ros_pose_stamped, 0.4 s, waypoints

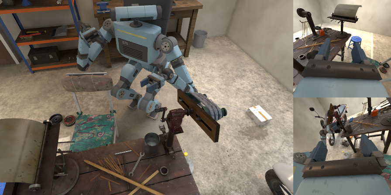R 451 -60 1173, 44 90 -7, 86 -44 -27, 94. L 538 386 1057, 95 -30 1, -29 -94 -16, 60. Camera 1159 767 1731, -59 -36 -73, -52 85 0
right_pose: {position: {x: 0.4514, y: -0.0598, z: 1.1729}, orientation: {x: -0.667, y: -0.300, z: -0.524, w: 0.435}}
right_gripper: {position: 0.0940}
left_pose: {position: {x: 0.5381, y: 0.3862, z: 1.0566}, orientation: {x: 0.683, y: -0.163, z: 0.710, w: 0.051}}
left_gripper: {position: 0.0600}

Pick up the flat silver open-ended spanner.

right_pose: {position: {x: 0.4516, y: -0.0599, z: 1.1727}, orientation: {x: -0.667, y: -0.300, z: -0.524, w: 0.436}}
left_pose: {position: {x: 0.6862, y: 0.3803, z: 1.0214}, orientation: {x: 0.779, y: -0.069, z: 0.619, w: 0.075}}
